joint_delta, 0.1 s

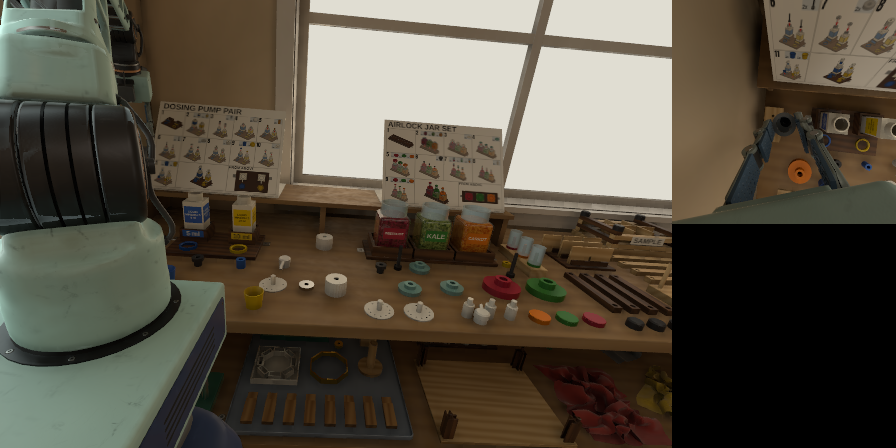R joints -31 45 -11 58 7 61 1, 674 294 1143, 28 10 -96, 35 -94 0, 37. Torso joints 443. Base. Camera -255 -218 1289, 94 -4 -35, -2 -100 8

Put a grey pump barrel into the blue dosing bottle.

R502469458527504514553491 B500500500
